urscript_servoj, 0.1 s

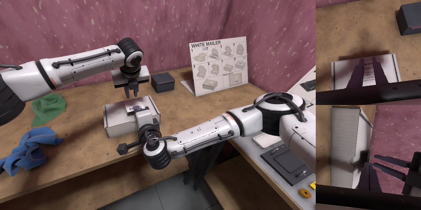R joints 80 17 -109 109 -6 -79 15, 573 36 100, 94 24 -24, 23 6 97, 0. L joints 93 8 -91 64 67 -82 72, 661 59 116, 46 11 -88, 25 -97 0, 24. Torso joints 295. Base. Head -6 40. Camera 154 -9 473, 76 -8 -65, -11 -99 0
servoj([1.3891, 0.2883, -1.9097, 1.9063, -0.1075, -1.3812, 0.2697]) # right
rq_move(255) # right
servoj([1.6309, 0.1458, -1.5871, 1.1212, 1.1661, -1.4259, 1.2559]) # left
rq_move(207) # left
set_torso([0.295])
set_base([0.000, 0.000, 0.0000])
set_head([-0.1077, 0.7037])

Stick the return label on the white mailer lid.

servoj([1.3678, 0.2843, -1.9196, 1.8954, -0.1303, -1.3812, 0.2794]) # right
servoj([1.6037, 0.1508, -1.5957, 1.1307, 1.1445, -1.4031, 1.2701]) # left
set_head([-0.1097, 0.7037])
